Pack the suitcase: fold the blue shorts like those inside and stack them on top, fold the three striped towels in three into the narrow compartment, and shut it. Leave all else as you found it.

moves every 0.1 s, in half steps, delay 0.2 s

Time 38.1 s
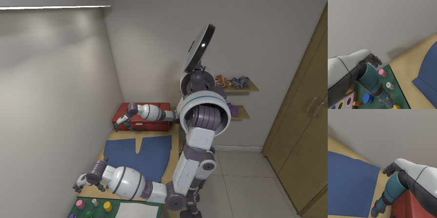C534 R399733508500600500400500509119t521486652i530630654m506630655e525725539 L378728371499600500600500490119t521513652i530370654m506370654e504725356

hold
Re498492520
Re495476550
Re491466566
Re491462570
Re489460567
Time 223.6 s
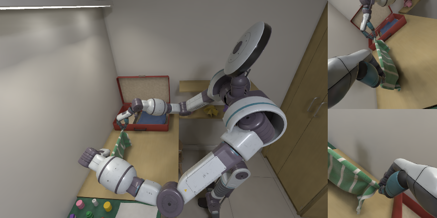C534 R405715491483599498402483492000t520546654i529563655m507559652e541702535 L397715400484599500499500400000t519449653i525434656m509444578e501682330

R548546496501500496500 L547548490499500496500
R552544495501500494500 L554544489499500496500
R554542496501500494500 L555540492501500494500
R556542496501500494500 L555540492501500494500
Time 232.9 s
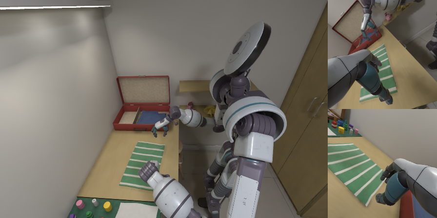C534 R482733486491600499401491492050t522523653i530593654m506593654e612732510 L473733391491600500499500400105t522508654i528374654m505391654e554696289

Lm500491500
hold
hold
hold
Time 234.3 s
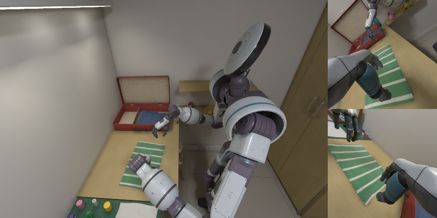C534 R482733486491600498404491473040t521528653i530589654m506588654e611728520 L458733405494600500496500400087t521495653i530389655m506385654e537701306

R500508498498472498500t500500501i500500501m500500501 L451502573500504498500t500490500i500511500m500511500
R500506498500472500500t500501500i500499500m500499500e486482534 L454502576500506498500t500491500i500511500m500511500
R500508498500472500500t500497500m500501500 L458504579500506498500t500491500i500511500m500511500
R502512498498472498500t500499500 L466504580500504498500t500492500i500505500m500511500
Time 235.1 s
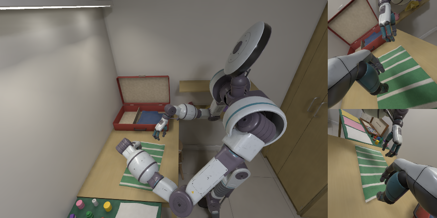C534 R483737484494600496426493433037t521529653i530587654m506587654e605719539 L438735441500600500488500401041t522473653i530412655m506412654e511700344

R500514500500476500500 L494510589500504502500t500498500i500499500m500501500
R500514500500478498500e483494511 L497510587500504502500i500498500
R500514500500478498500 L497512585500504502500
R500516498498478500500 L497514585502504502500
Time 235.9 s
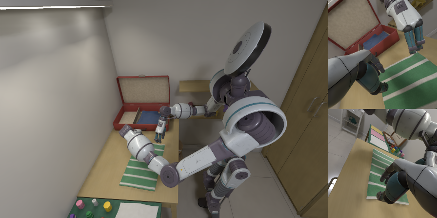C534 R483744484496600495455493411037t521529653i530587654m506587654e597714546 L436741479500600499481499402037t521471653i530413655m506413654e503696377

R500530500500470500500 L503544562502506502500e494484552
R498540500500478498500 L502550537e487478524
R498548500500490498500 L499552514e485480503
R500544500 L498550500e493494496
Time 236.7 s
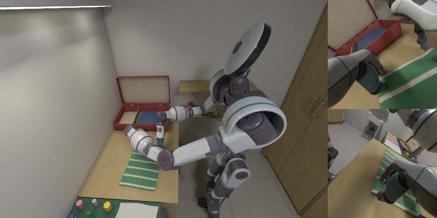C534 R483759484498600494477494403037t521529653i530587654m506587654e592714546 L436758495500600499478499403037t521471653i530413655m506413654e500690389

R502500498500498500500
hold
R500500500500500500500
hold
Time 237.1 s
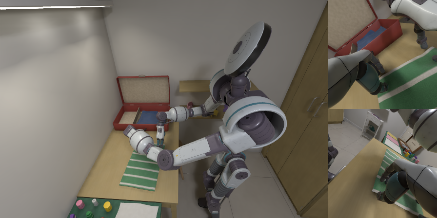C534 R484759484498600494478494403037t521529653i530587654m506587654e592714546 L436758495499600500478500403037t521471653i530413655m506413654e500690389

R498502500 L502504500
R498504500 L500506498
R500508500 L500508498
R500510498 L498510498
R500510498 L500512500
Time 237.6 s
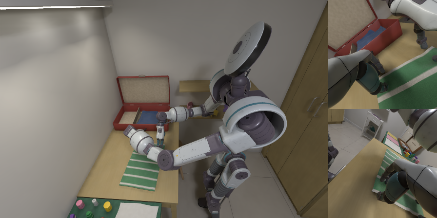C534 R483759484498600494477494403037t521529653i530587654m506587654e592714546 L436759495499600500478500403037t521471653i530413655m506413654e500690389

R500510498 L500510500e494494499
L500506500e489488495
R498506500 L498504498e491490494
Le495496497
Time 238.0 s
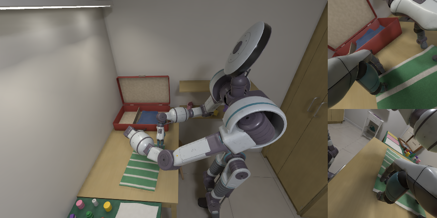C534 R483761484498600494477494403037t521529653i530586654m506587654e592715545 L436761495499600500478499403037t521471653i530413655m506413654e499689388

R500506500
hold
hold
R498506498t500502500m500499500 L498504498t500499500i500502500m500501500
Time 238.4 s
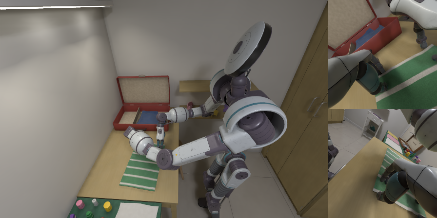C534 R483761484498600495477494403037t521529653i530586654m506587654e592715545 L436762495499600500478499403037t521470653i530413655m506413654e499688388

R499506494496500501500t500505500i500496500m500495500 L497504495t500495500i500505500m500505500
R497506493 L497504493
R497508493m500495500 L498504491t500496500i500505500m500505500
R498508491496500501500t501507499i500496500m500495500 L495504493t501496500i500505500m500505500
R498508491i500496500m500495500 L495504493t501496500i500505500m500505500
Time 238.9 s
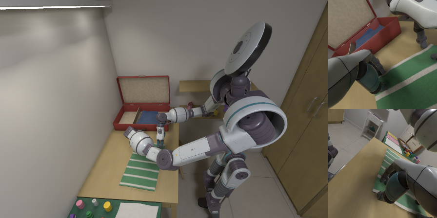C534 R483761483498600494477494403033t521530654i530583654m506582654e592715545 L436762494499600499478499403027t520466653i530418655m506418654e499689387

R497508493494500501500i500496500m500495500 L497504493i500505500m500505500
R497508493i500496500m500495500 L497504493498500500500t500497500i500505500m500505500
R497508493496500501500t500505500i500496500m500495500 L497504493t500497500i500505500m500505500
R496508491i500496500m500495500 L497504493t500498501i500506500m500505500
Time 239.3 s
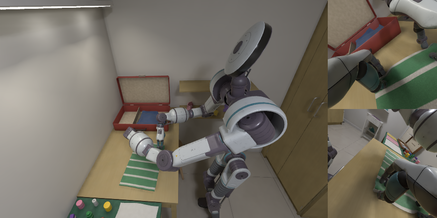C534 R483761481498600492478491403024t521533653i530578654m506576654e592715544 L435762492499600499478499403016t521461653i530424655m506424654e499689386

R496508491t500505500i500496500m500495500 L496504491t500498501i500506500m500505500
R498508491t500507500i500496500m500495500 L495504493t501497501i500506500m500505500
R497508493i500496500m500495500 L497504493t501497500i500507499m500505500
R497508495t501507500i500496500m500495500 L497504493t500496500i500507499m500506500
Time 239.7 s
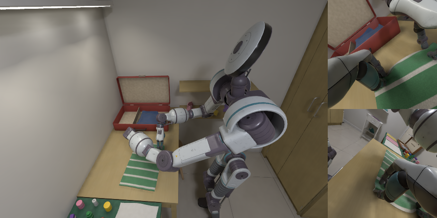C534 R483761480498600491478491403018t521534654i530574654m506571654e592716543 L435762491499600499478499403007t521456653i530429655m506429655e499689385

Rt501508499i500496500m500495500 Lt500495500i500507499m500506499
Rt500508499i500496500m500495500 Lt500499500i500507499m500507499
R498508498t500508499i500495500m500495500 Lt500496499i500504499m500503499
Rt500507500i500495500 Lt501486496i500510496m500507497
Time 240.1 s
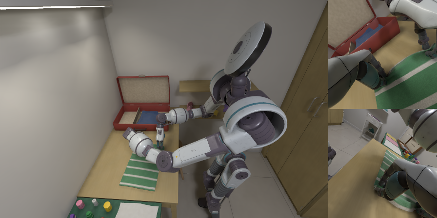C534 R482761479497600491478491403006t521541654i530569655m506564655e591716543 L435761491499600499478499403003t522456654i530433656m506433656e499689385

Rt500507500i500495500 Lt502475491i499516493m501509495
Rt500509499i500494499 Lt503468488i499521491m501512494
Rt500507498i500497499m500497499
Rt501517495i500491497m501494497
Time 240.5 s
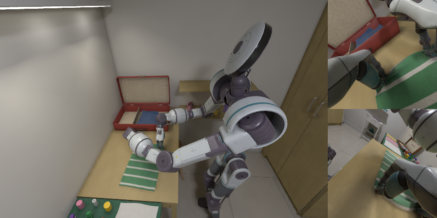C534 R482761479497600491478491403001t521542655i530565655m506563656e591716543 L435761490499600499478499403000t522455654i528434655m505435655e499689385

Rt503526491i499485494m501491495
Rt504533487i499481491m501490494
Ri498482492
R498506498500500500500 L498502500
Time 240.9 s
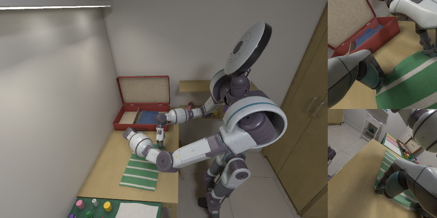C534 R482761479497600491478490403000t520544654i529563655m506561655e592716543 L435761490499600499478499403000t520455654i525435655m505436655e499689384

R498500498502500498500 L498496500
R498492498506500499500 L497488497502500500500
R497482495509500498500 L497478495
R497476493511500498500 L499470494502500498500
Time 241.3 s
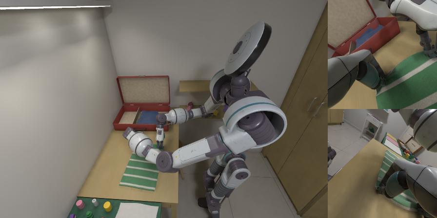C534 R482760479498600493478493403000t519545654i526563655m505560654e591716543 L435760490499600499478499403000t520455654i525434655m505437655e498689383

R500472492509500498500e484498498 L500466492
R498470489507500497500 L499470487
R497470485 L497472485
R496474481 L496478483
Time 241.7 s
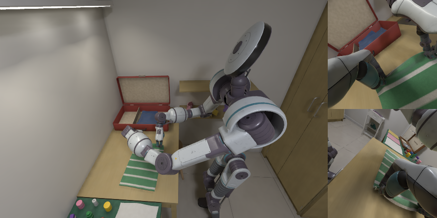C534 R482754477499600500478500403000t519545654i526563655m505560654e587715543 L434753488499600500478500403000t520455654i525434655m505437655e497688380

R498478481 L498482483
R497482485 L497486487
R498488489 L498490489
R500494492 L499496494
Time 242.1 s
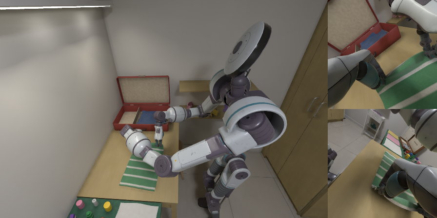C534 R481749474500600500478500403000t519545654i526563655m505560654e584715543 L434749485499600500478500403000t520455654i525434655m505437655e496687376

hold
hold
hold
hold
L500502500
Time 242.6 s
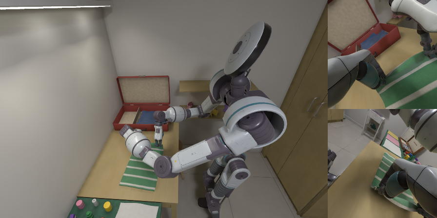C534 R481748473500600500478500403000t519545654i526563655m505560654e583715542 L433747484500600500478500403000t520455654i525434655m505437655e496687375

L500504500
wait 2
R500500500
hold
L500500498
R497496493 L500496492
R496490483 L497490485
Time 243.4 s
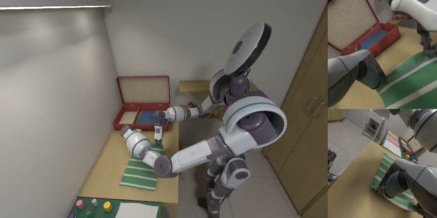C534 R481748473500600500478500403000t519545654i526563655m505560654e583715542 L433748484500600500478500403000t520455654i525434655m505437655e496687375

R494484472 L494484474
R493482466 L491482465
R491482459 L489484457e494492464
R490486455 L490488455
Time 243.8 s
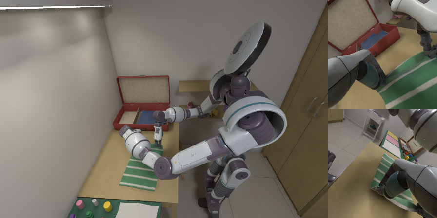C534 R480746469500600500478500403000t519545654i526563655m505560654e581716541 L433746481500600500478500403000t520455654i525434655m505437655e496687372

R488492452 L488494452
R490502453e481516465 L488502452
R488506452 L488506452
R489510450 L490508453
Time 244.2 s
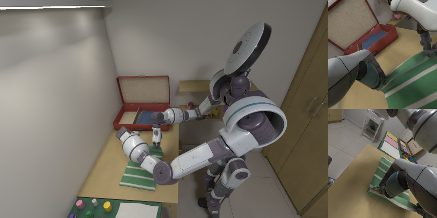C534 R478743459500600500478500403000t519545654i526563655m505560654e574719534 L430743470499600500478500403000t520455654i525434655m505437655e496686362

R490512453 L488512452
R490516455 L490518453
R490518455 L490522455
R491524459 L491524459
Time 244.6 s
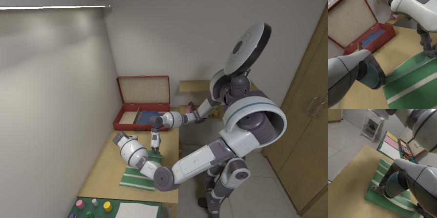C534 R475745448500600500478500403000t519545654i526563655m505560654e570721527 L428745460500600501478500403000t520455654i525434655m505437655e497687356

R492530461 L492528463
R491534465 L491532465
R494534470 L492534472
R495530478 L495532478
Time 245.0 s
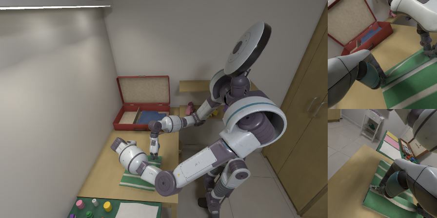C534 R473751439500600500478500403000t519545654i526563655m505560654e568723520 L426751451500600500478500403000t520455654i525434655m505437655e499688352

R497524487 L497526485
R500518492e507508487 L498518491
R499510496 L499510496
R500504498
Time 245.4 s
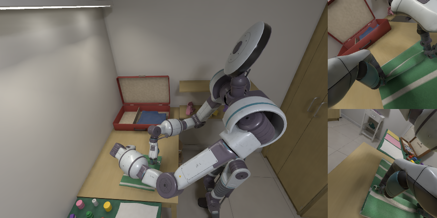C534 R472757435500600500478500403000t519545654i526563655m505560654e568725517 L424757446500600500478500403000t520455654i525434655m505437655e500690352

L500500500
hold
hold
hold
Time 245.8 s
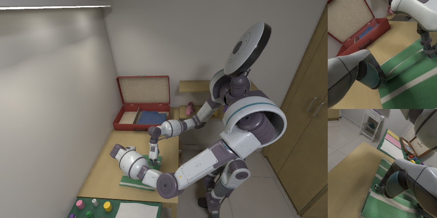C534 R472758434500600500478500403000t519545654i526563655m505560654e568725517 L425758446500600500478500403000t520455654i525434655m505437655e500690351

R498500500487500503500t505527490i503484493m501494496 L499500496t504474490i504518493m501506496
R498502498478500505500t504510496i503500499m500508500 L498500491t503491496i504503498m501494499e498494491
R501502496481500504500t502490499i502516501m500519500 L498502491496500501500t501511500i503484500m501485500
R499500494485500503500t501482500i502520501m500525502 L497498493489500504500t499519500i500478499m500480501
R497500493487500503500t501479500i502520500m501519500 L497500493485500503500t499521500i500477499m500483500
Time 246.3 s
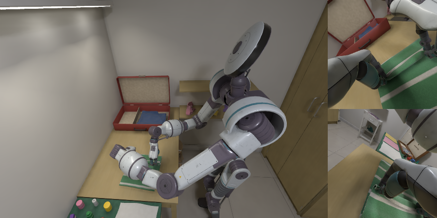C534 R472758434497600490478490403000t520546653i528566655m505565654e572726517 L424758445500600500478500403000t522454653i530433655m506434654e500689350

R497502493489500504500t500488500i501513499m501511500 L497500493485500503500t500511500i500488500m500488500
R500502492489500502500t500497500i500506499 L497500493485500503500i500497500
R497500493489500502500m500502500 L499498494485500503500
R497498493489502504500 L499498494487500503500t500499500
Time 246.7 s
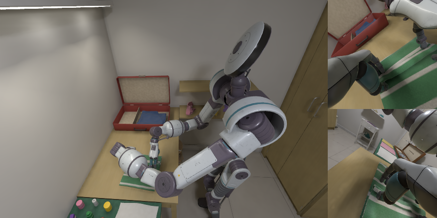C534 R471758431495598481478481404040t521527653i530587655m506587654e575727516 L424758443497599489478489403041t521473653i530410655m506413654e497686351

R499498494489502504500 L499498494487500503500
R500498492487500503500 L499498496487500503500
R497500493487498503500 L499498496485500503500
R499500494487500503500 L499498496485500503500
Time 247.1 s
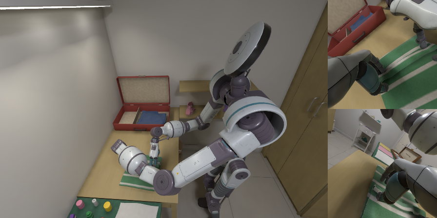C534 R471757430493596474478473406041t521527653i530588655m506588654e577728515 L423757441495598480478480405040t521472653i530411655m506412654e496685352

R497498493489500502500 L497498493487500503500
R498500483494500501500 L496498483
R494500474t500501500 L494500474
R493502468 L493502468
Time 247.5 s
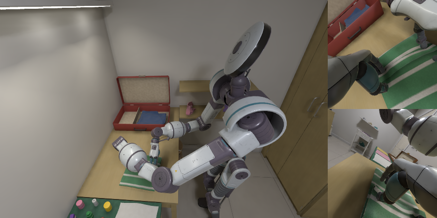C534 R470757428492593465479464409041t521527653i530588655m506588654e579729513 L423757439493595470479469407040t521472653i530411655m506412654e494682353

R493500468 L492500470
R492500470 L492500470
R494500472 L494500470
R494500470 L492500470
